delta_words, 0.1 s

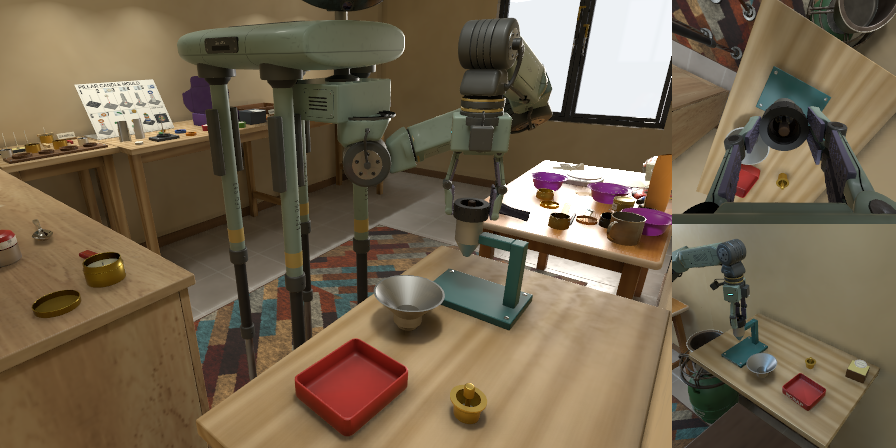R 220 243 665, 0 100 0, 97 0 -24, 57. Camera 417, -1 38 93, 100 2 0

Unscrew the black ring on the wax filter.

R right 0 ccw 1 close 13
